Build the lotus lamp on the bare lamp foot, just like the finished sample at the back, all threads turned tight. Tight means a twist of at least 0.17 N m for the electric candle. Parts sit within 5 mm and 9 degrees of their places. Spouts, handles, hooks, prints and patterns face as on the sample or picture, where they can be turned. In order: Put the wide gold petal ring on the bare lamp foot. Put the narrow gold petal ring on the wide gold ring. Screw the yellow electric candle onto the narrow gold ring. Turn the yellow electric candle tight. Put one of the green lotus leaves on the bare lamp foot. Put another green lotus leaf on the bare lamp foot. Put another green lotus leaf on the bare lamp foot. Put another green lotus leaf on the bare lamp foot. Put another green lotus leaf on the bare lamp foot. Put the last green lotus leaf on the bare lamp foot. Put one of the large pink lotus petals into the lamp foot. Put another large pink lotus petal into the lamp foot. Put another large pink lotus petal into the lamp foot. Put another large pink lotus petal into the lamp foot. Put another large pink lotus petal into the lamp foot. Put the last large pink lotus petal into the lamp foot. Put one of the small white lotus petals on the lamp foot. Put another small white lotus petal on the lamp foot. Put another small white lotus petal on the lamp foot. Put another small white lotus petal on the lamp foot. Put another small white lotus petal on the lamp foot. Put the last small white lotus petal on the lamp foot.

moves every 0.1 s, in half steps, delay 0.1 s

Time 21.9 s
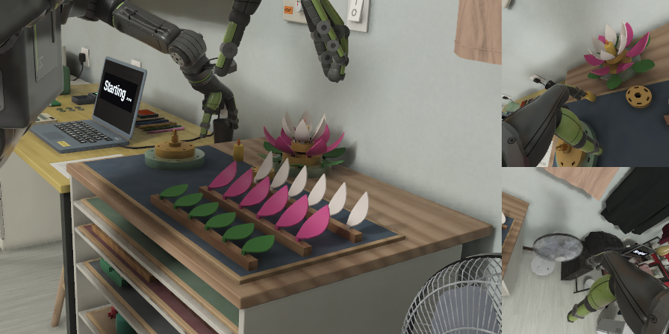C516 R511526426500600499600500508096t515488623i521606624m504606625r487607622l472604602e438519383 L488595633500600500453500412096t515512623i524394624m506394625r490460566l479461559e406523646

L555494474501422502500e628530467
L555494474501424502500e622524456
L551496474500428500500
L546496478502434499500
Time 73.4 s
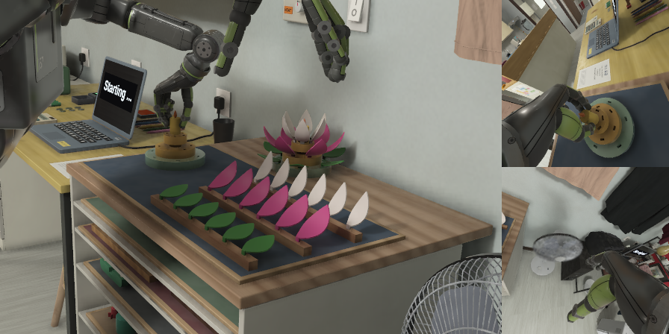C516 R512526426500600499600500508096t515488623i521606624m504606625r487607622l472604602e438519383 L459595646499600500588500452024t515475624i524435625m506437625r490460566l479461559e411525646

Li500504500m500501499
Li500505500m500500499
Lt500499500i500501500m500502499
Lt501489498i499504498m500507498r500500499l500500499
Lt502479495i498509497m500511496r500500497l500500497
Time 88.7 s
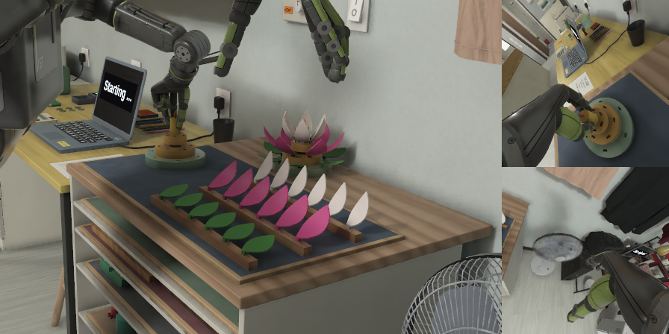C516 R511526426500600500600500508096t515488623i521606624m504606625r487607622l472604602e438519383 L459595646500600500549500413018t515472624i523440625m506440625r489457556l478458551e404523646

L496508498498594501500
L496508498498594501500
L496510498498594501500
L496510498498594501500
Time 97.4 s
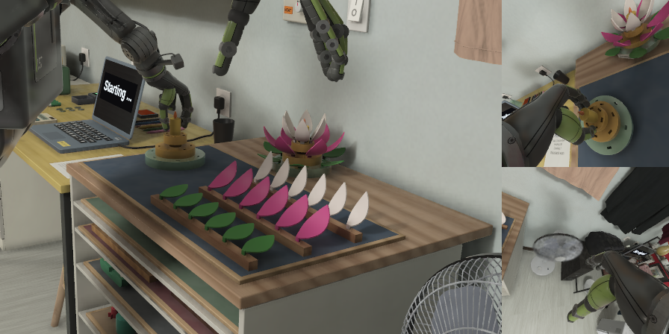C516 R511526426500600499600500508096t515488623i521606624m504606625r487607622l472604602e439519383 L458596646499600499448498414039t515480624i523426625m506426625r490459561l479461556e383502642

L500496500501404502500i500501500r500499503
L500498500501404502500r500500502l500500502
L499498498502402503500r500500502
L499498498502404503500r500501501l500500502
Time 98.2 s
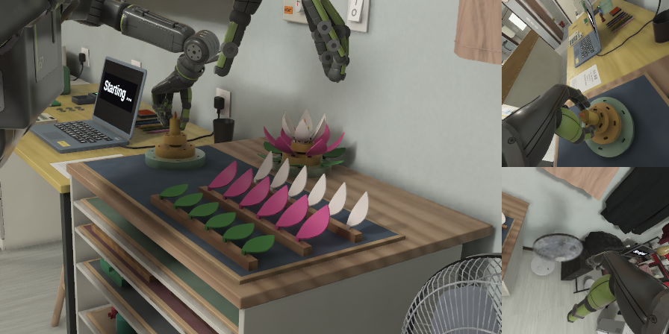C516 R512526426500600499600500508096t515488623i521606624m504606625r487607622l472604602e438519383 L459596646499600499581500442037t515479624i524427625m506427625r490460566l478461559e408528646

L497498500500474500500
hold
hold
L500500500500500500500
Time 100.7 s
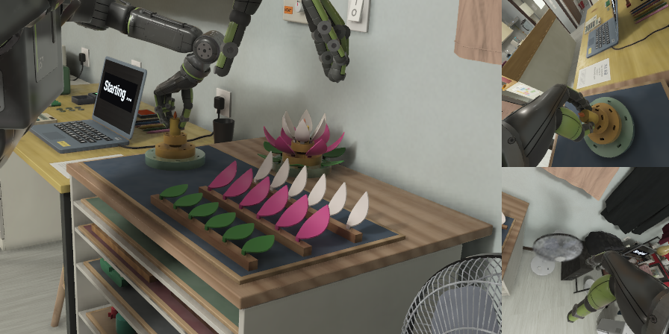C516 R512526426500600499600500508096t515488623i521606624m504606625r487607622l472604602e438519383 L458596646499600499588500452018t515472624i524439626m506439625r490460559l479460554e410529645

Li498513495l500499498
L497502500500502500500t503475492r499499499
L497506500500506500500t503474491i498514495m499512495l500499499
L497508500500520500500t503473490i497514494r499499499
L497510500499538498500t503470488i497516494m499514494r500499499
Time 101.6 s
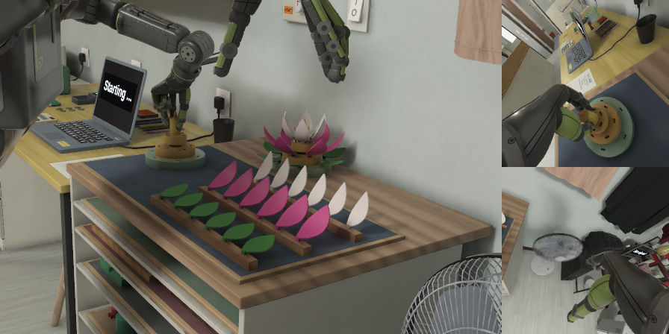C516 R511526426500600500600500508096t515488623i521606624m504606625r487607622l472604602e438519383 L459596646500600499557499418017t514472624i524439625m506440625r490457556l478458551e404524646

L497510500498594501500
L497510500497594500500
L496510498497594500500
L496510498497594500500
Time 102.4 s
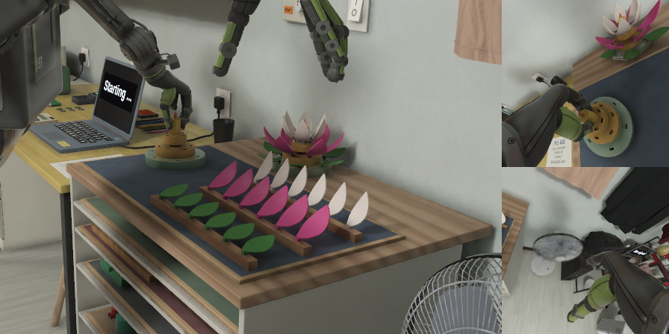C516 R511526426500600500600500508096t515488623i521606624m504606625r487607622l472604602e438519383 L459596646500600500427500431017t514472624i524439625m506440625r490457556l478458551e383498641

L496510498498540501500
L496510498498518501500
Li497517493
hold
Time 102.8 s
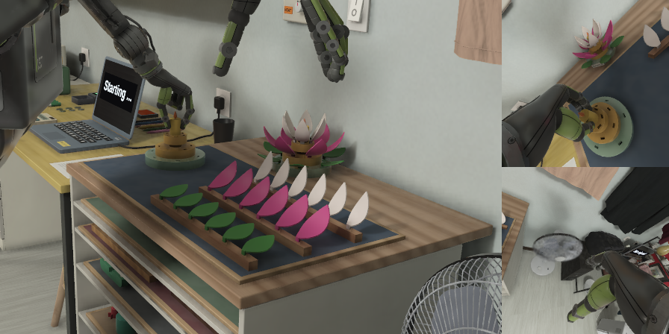C516 R511526426500600500600500508096t515488623i521606624m504606625r487607622l472604602e438519383 L459596646500600500409500458017t516472624i524439625m505440625r490457556l478458551e383493639

hold
L497504500t501484495i498509497m500507497
L497508500498498501500t500501500i499500500m500501500
L496510498498496501500t500502500i500498500m500498500
L496508498498492501500t500503500i500496500m500495500
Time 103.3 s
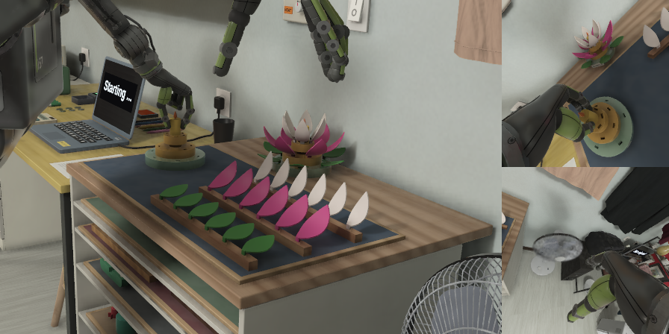C516 R511526426500600499600500508096t515488623i521606624m504606625r487607622l472604602e438519383 L459596646500600499410500457019t516473624i524438625m505440625r490457556l478458551e383493639

L496504498498478501500t500509500i500489500m500489500r500501502l500501501
L497500500501460502500t500507500i500489499m500488500r500503503l500500503
L499494498501436502500t499503500i499493499m501493500r500502506l500501504
L499492498501414502500i499499500r500501504
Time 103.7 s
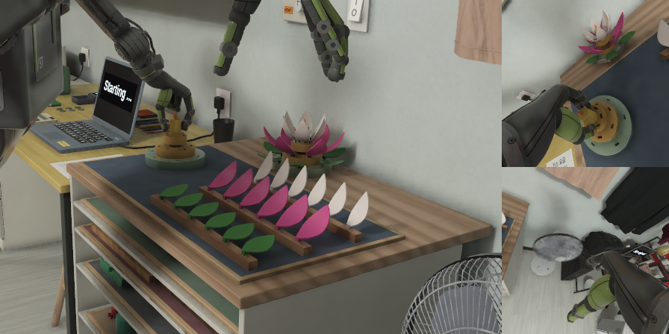C516 R511526426500600499600500508096t515488623i521606624m504606625r487607622l472604602e439519383 L458597646499600499419499442037t516480624i525428625m505429625r490459558l478459552e383496640

L499492498501406502500r500500503l501502505
L500496500503404500500r500500502l501502503
L500498500502404503500r500500502l501501503
L500498500501404502500r500500502
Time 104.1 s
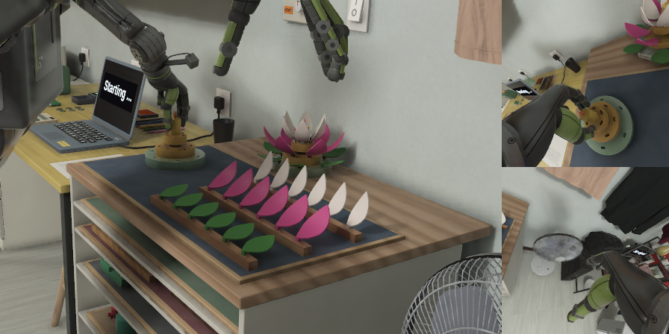C516 R511526426500600499600500508096t515488623i521606624m504606625r487607622l472604602e439519383 L458596646500600499474499404038t515480624i524427625m506427625r490460563l478461558e389508644

L500498500501404502500r500500502
L500498500501404502500r500500502l500500501
L499498498501404502500
L499498498501408502500
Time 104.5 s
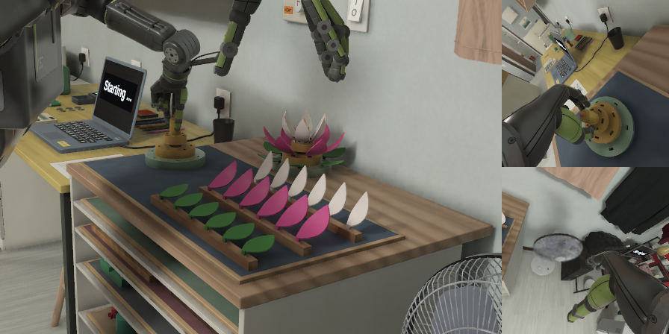C516 R511526426500600499600500508096t515488623i521606624m504606625r487607622l472604602e439519383 L458596646500600499553499415038t515480624i524427625m506427625r490460565l479461559e404525646

L500498500501426502500
L500498500501450502500
L497498500501474502500
hold
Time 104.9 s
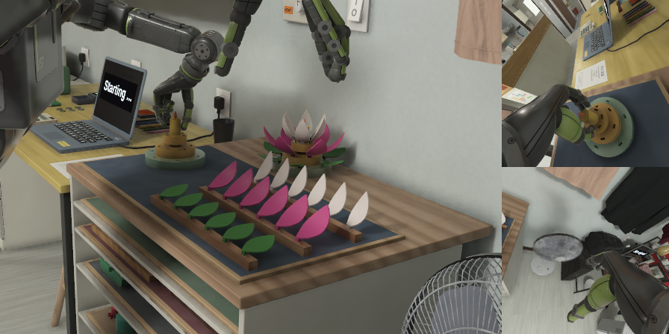C516 R512526426500600499600500508096t515488623i521606624m504606625r487607622l472604602e438519383 L459596646499600499586501449038t515480624i524427625m506427625r490460566l478461560e409530645

hold
hold
Lt500496500i500505500m500504500
hold
Lt500496500i500505500m500504500
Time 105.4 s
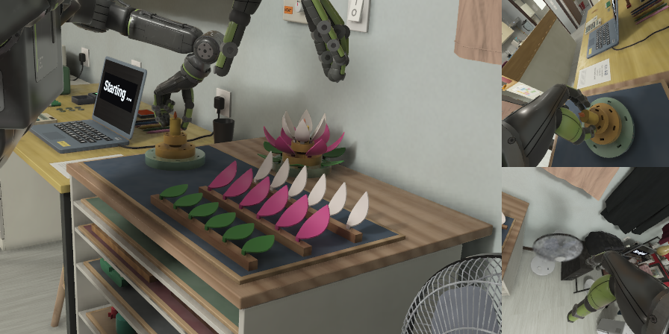C516 R511526426500600499600500508096t515488623i521606624m504606625r487607622l472604602e438519383 L458596646499600499588501452036t515479624i524428625m506428625r490460566l478461560e410530645

Lt500497500i500505500m500504500
Lt500497500i500505500m500504500
Lt500497500i500505500m500504500
Lt500497500i500505500m500504500
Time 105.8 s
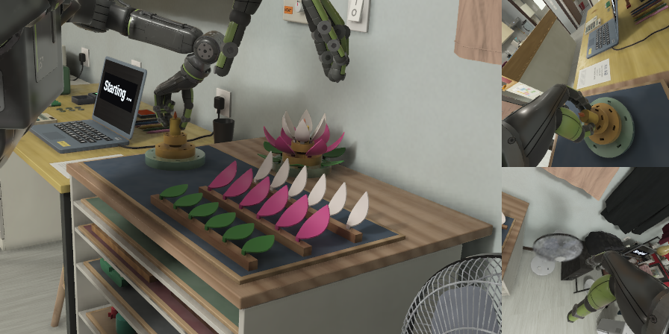C516 R512526426500600499600500508096t515488623i521606624m504606625r487607622l472604602e438519383 L459596646499600499588501452025t515474624i524435625m506433625r490460566l478461560e410530645

Lt500501500i500503500m500504500
Lt500502500i500500499m500504500
Lm500504500
Lt500493499i499505499m500502499
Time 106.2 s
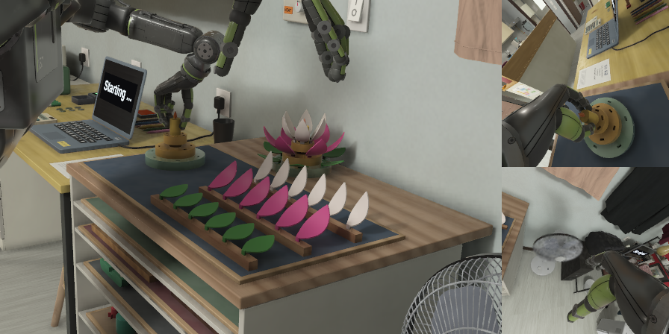C516 R512526426500600499600500508096t515488623i521606624m504606625r487607622l472604602e439519383 L458596646499600499588501452023t515475624i524437626m506437625r490460566l478461560e410530645

Lt502481496i498510498m500507497r500499498l501500498
Lt502476492i498513496m499509495r500500497
Lt502478493r500500497l501500497
Lt502477493i498514496m499511496r500500497
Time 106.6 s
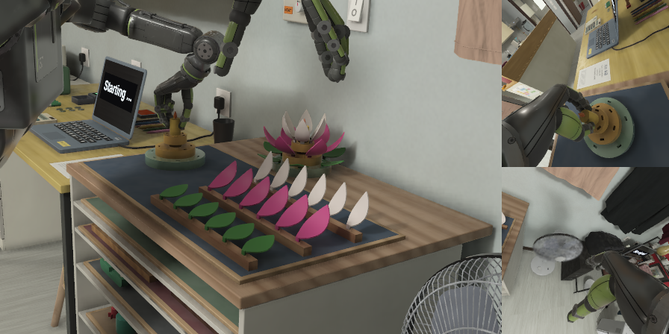C516 R512526426500600499600500508096t515488623i521606624m504606625r487607622l472604602e439519383 L458596646499600499588501452019t515472624i524439625m506439625r490460564l479461558e410530645

Lt502478493m500510496r500500497l501500497
Lr500500497
hold
Lr500499497l500500498
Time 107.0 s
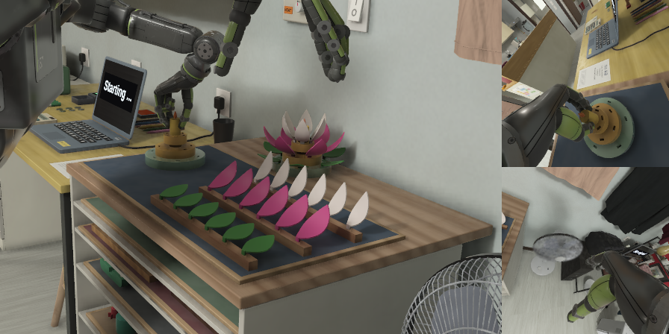C516 R511526426500600499600500508096t515488623i521606624m504606625r487607622l472604602e439519383 L458596646499600499588501452018t515472624i524439626m506439625r490460560l479461555e410530645

L499500498
L499504498499502498500
L499506498499506498500t503476492i498514495r500499498l500499498
L499508498500520500500t503473490i497516494m499512495
L499508498500540500500t503470488i497517493m499513494r499499499
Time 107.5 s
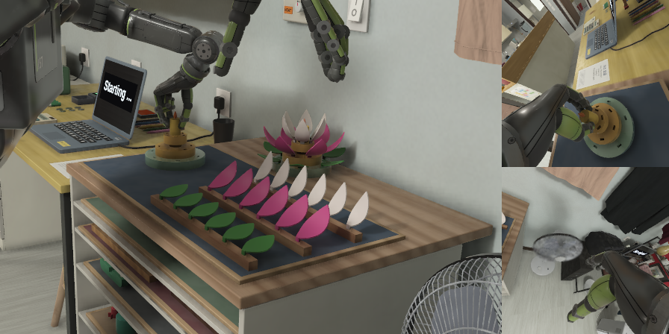C516 R511526426500600500600500508096t515488623i521606624m504606625r487607622l472604602e439519383 L458596646499600499586501449018t515472624i525440626m506439625r490459557l479460552e409530645

L498508501497564500500t503468488i496518493r499498499l500499499
L498510501497584500500t501469488
L497510500497592500500l500499500
L499508498497594500500
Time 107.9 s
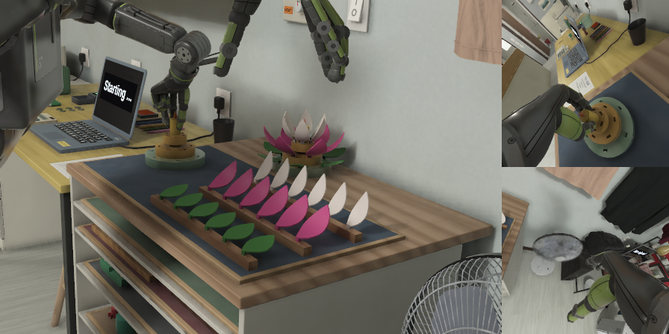C516 R511526426500600500600500508096t515488623i521606624m504606625r487607622l472604602e438519383 L458596646499600500550500413017t519472624i523439626m505441624r490457556l478459551e404525646

L500510500497594500500
L500510500497594500500t494469488i498520492m501510496
L500508497498578501500
L501500502500500500500t489469488m501507497
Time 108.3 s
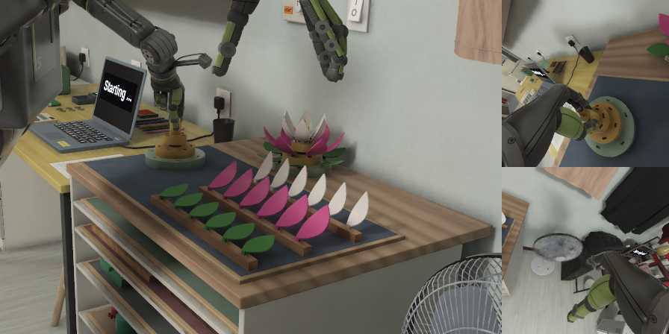C516 R511526426500600500600500508096t515488623i521606624m504606625r487607622l472604602e439519383 L458596646499600500485500401016t525471624i523438626m505444624r490457556l478459551e393511645

Lt485470488
hold
hold
Lt486469487
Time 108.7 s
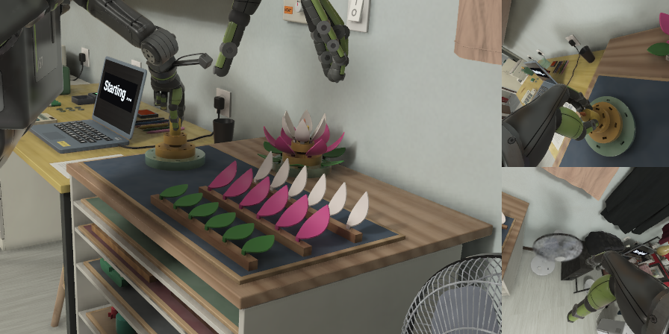C516 R511526426500600500600500508096t515488623i521606624m504606625r487607622l472604602e438519383 L458596646499600500492500400016t524471624i525438626m506443624r490457556l478459551e393511645

hold
L502504503500506500500t485468486
L502508503500514500500
L501508502499522498500t484468485
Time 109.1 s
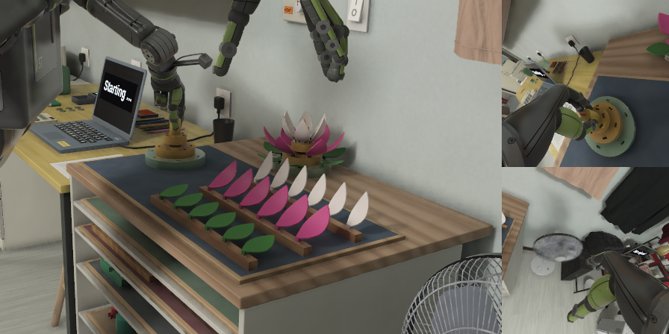C516 R511526426500600500600500508096t515488623i521606624m504606625r487607622l472604602e439519383 L458596646499600500490500400016t524472624i525439626m506443624r490457556l478459551e393511645

L501510502499532498500
L501510502500530500500
L501510502498518501500
L500500503500492500500
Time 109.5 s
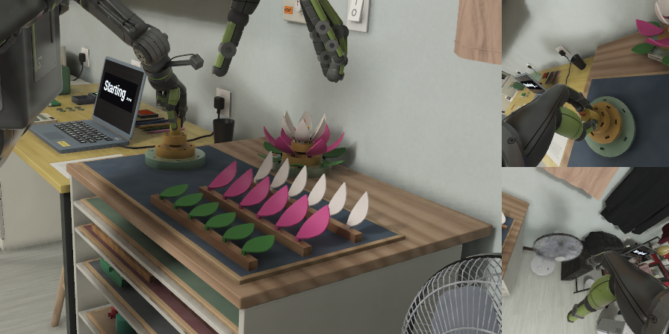C516 R511526426500600500600500508096t515488623i521606624m504606625r487607622l472604602e439519383 L458596646499600500473500404016t524472624i525439626m506443624r490457556l478459551e390507644

hold
hold
L500502503499502498500
hold
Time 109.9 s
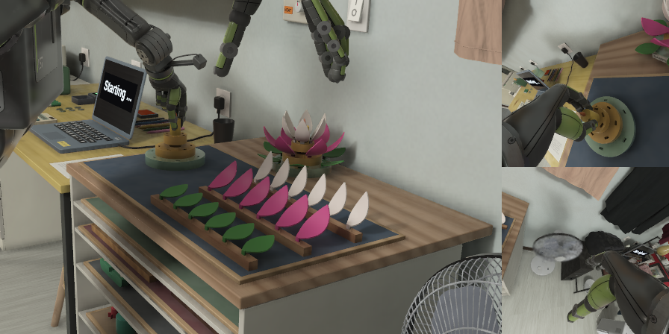C516 R511526426500600500600500508096t515488623i521606624m504606625r487607622l472604602e438519383 L458596646499600500479500402016t522472624i525439626m506443624r490457556l478459551e391508645

L498498501500500500500t485468486m501507497
hold
hold
hold
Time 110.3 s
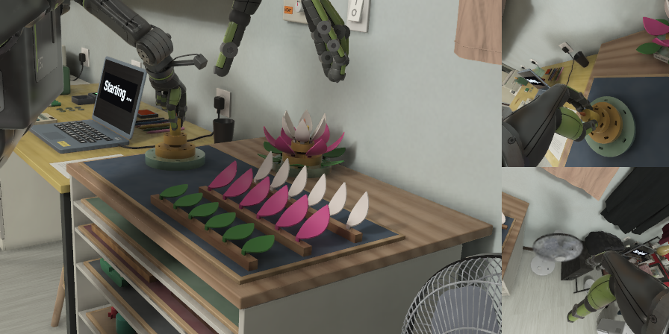C516 R512526426500600499600500508096t515488623i521606624m504606625r487607622l472604602e438519383 L458596646499600500480500402016t522472624i525439626m506442625r490457556l478459551e391508645

L498498501500500500500
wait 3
Lt492476492i497514495m500505498
Lt496493499i499504499m500502500
Lt500501500i500499500m500499500
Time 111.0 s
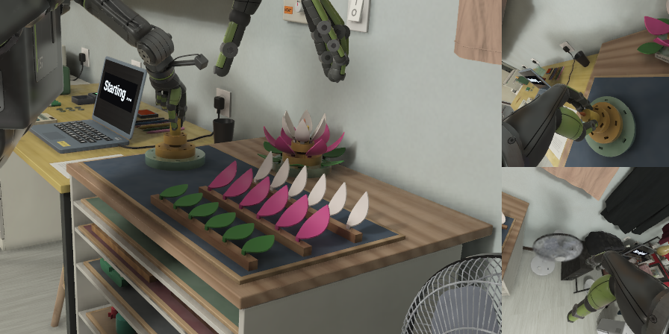C516 R511526426500600499600500508096t515488623i521606624m504606625r487607622l472604602e439519383 L458596646498600501481500402017t523472624i525439626m506442625r490457556l478459551e391509645

Lt499503500i500497500m500496500
Lt498504500i500494500m500492500
Lt494509500i499488499m500484500r500501502l500501504
Lt493508500i499491499m500488500r500502506l500501503
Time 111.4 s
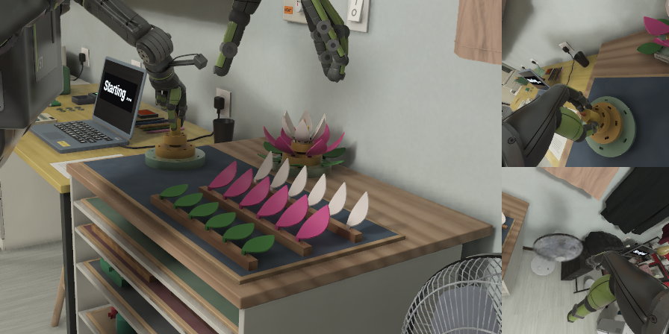C516 R511526426500600499600500508096t515488623i521606624m504606625r487607622l472604602e439519383 L458596647499600500480500402027t522477624i525433626m506436625r490457556l478459551e391508645

Lt495502500i499496499m500494500r500501504l501502506
L499498498t497498500i499500500r500503504l501501504
Lr500502504l500500503
Ll500500502
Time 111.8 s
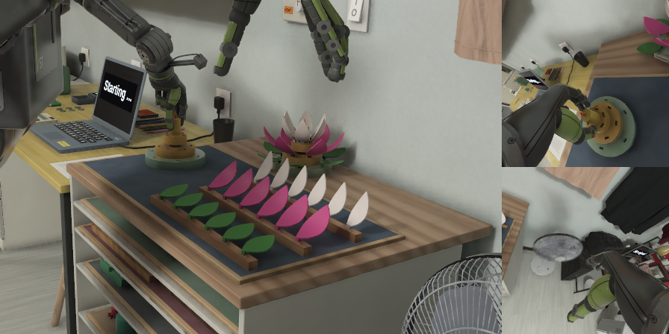C516 R511526426500600499600500508096t515488623i521606624m504606625r487607622l472604602e439519383 L458596646499600500480500402038t516480624i524427625m506427625r490460562l478461557e391508645

hold
Lr500499502
L500492500499502498500l501500501
L503482500499506498500
L505466496
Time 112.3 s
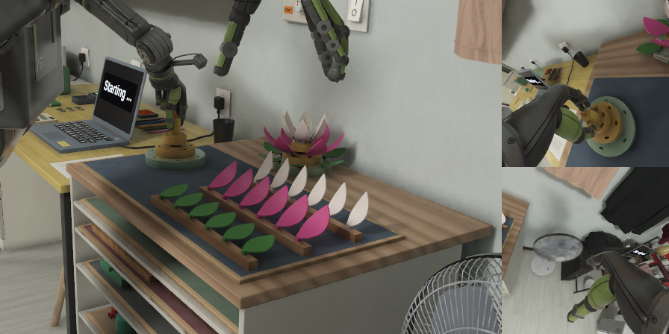C516 R511526426500600499600500508096t515488623i521606624m504606625r487607622l472604602e438519383 L458595646499600500480500402038t516480624i524427625m506427625r490460565l478461559e391508645

L506450491497502500500
L507442482494506499500
L508446471491510502500
L512468459487514502500
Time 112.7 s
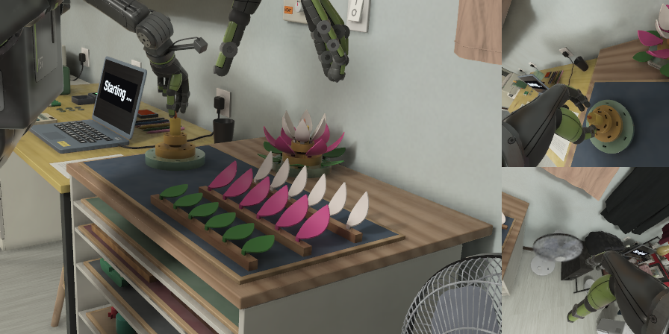C516 R511526426500600499600500508096t515488623i521606624m504606625r487607622l472604602e439519383 L460585645500600498476498403038t516480624i524427625m506427625r490460566l479461560e387503643

L515492446484518505500
L520510433480522507500
L526518421477528510500
L529522408472532513500
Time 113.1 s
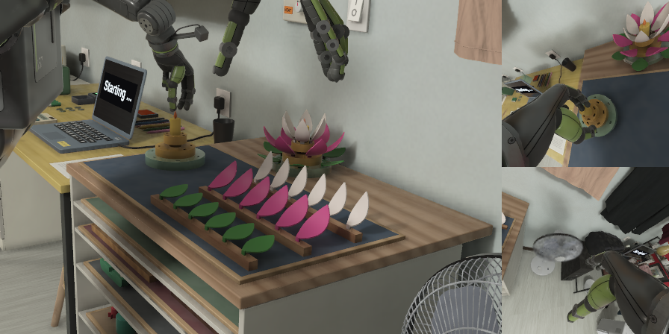C516 R511526426500600499600500508096t515488623i521606624m504606625r487607622l472604602e439519383 L464583630494599485461483409038t516480624i524427625m506427625r490460566l479461560e391508645

L530524397472534516500
L534526392472536519500
L534526392472536519500
L532524399476534518500
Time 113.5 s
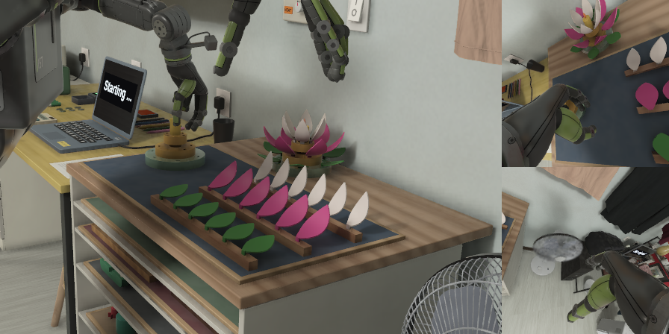C516 R511526426500600499600500508096t515488623i521606624m504606625r487607622l472604602e439519383 L469588609477593470445462426038t516480624i524427625m506427625r490460566l479461560e401521646

L527522410480530517500
L522518423483526518500e575562474
L518516434486522515500e565546474
L514512449491516512500
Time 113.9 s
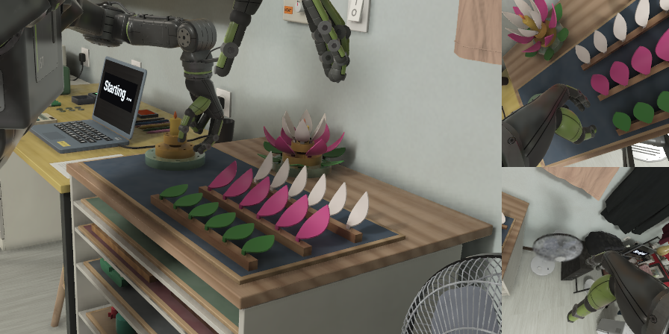C516 R512526426500600499600500508096t515488623i521606624m504606625r487607622l472604602e438519383 L475593589457582464437443448038t516480624i524427625m506427625r490460566l479461560e419539642

L510510463493512508500
L506510478495506504500
L502514489497502502500
L498512497
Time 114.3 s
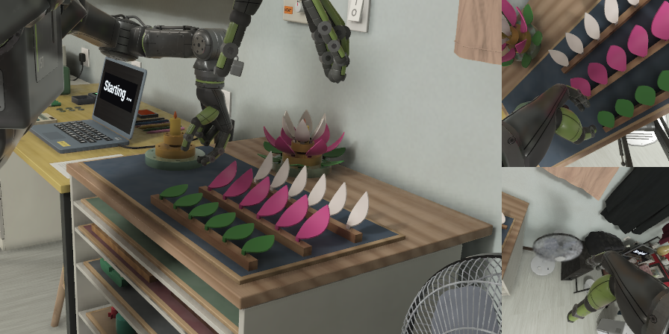C516 R512526426500600499600500508096t515488623i521606624m504606625r487607622l472604602e438519383 L477595580448577464436436457038t516480624i524427625m506427625r490460566l479461560e428545637

L497506500
L498502501
hold
hold
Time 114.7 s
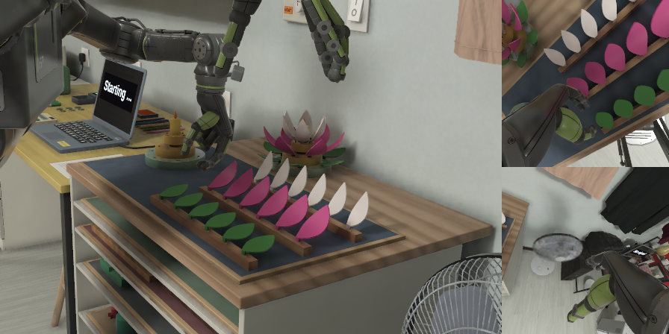C516 R511526426500600499600500508096t515488623i521606624m504606625r487607622l472604602e438519383 L477597579447577463436436457038t516480624i524427625m506427625r490460566l479461560e428546637

Lt499499500i500501500
L497506500t499495500i500505500m500504500
L496518495
L496532491t500495500i500505500m500504500
L494544489502498499500t500496500i500505500m500504500
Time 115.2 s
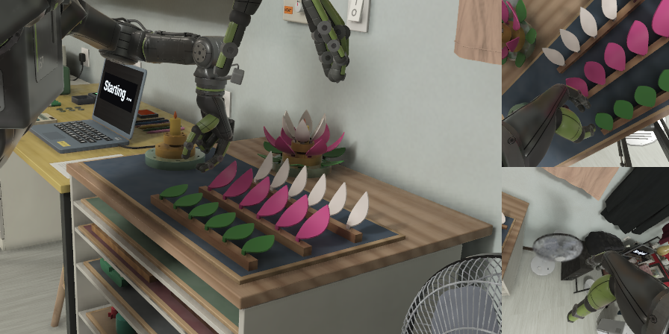C516 R512526426500600499600500508096t515488623i521606624m504606625r487607622l472604602e438519383 L477599579447577463436436457030t515476624i524431625m506430625r490460566l479461560e428547637

L489544486t500496500m500504500
L484538485t500496500m500501500
L481526484t501486496i499507498m500506498r500500498l500500498
L479518486t500495499i500503500m500502500r500499500l500500499
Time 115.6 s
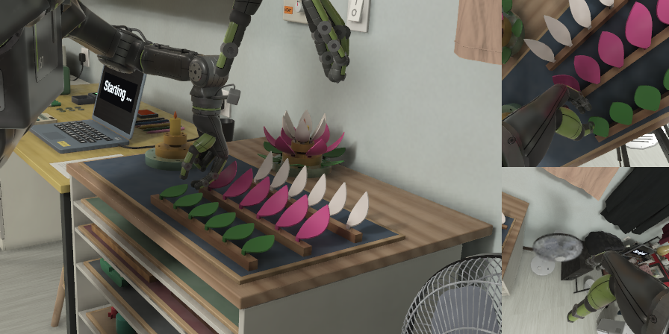C516 R512526426500600499600500508096t515488623i521606624m504606625r487607622l472604602e438519383 L475609576448577464436436457021t515471624i524436625m506434625r490460566l479461560e427551635

L483510490t500503501i500498501m500500501r500500501l500500501
L486506495l500500501
L492504496m500497501
Lm500499500
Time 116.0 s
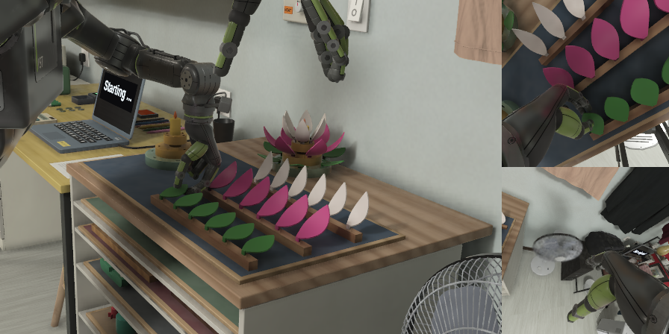C516 R511526426500600500600500508096t515488623i521606624m504606625r487607622l472604602e438519383 L472612573448577464436437456018t515469624i523436626m506436625r490460566l478461560e426553635

hold
hold
hold
Lt500494500i500507500m500505500
L498498501498500501500
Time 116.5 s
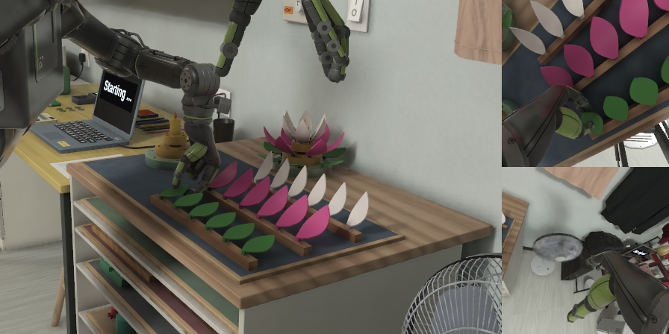C516 R511526426500600500600500508096t515488623i521606624m504606625r487607622l472604602e438519383 L472612573448577464436436456020t515470625i523436626m506435625r490460566l478461560e426553635

L500498503495500504500t500494500i500507499m500505500
L500500503495500506500t500495500i500507499m500505500
L498500501495500506500t500495500i500506500m500505500
L500500500495500506500i500505500m500505500
